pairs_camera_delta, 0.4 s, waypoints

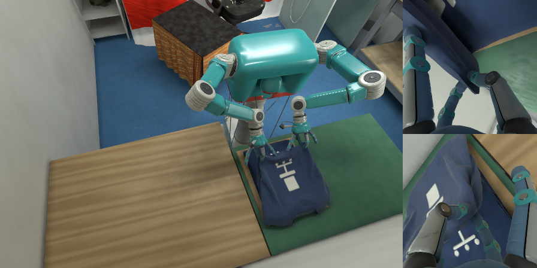R 284 120 1085, 21 94 25, -22 -20 95, 2, tips 0 -7 121, 75 0 122, 0 8 120, -76 0 122. L 501 60 1121, 21 94 26, -20 -22 96, 2, tips 0 3 122, 83 0 119, 0 -12 121, -76 0 121. Base. Camera 1132, 0 -50 -86

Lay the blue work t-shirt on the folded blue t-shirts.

R: position x=-11 y=-17 z=+46 rotation rx=+0.5 ry=+0.1 rz=+0.0 grip=-2 thumb thumb_x=+0 thumb_y=+27 thumb_z=-24 index index_x=+0 index_y=+0 index_z=+0 middle middle_x=+0 middle_y=-35 middle_z=-34 ring ring_x=+0 ring_y=+0 ring_z=+0 | L: position x=-9 y=-16 z=+46 rotation rx=+0.8 ry=+0.1 rz=+0.0 grip=-2 thumb thumb_x=+0 thumb_y=-28 thumb_z=-25 index index_x=+1 index_y=+0 index_z=-2 middle middle_x=+0 middle_y=+36 middle_z=-33 ring ring_x=+0 ring_y=+0 ring_z=+0 | base forward=+0 left=+0 turn_left=+0.0
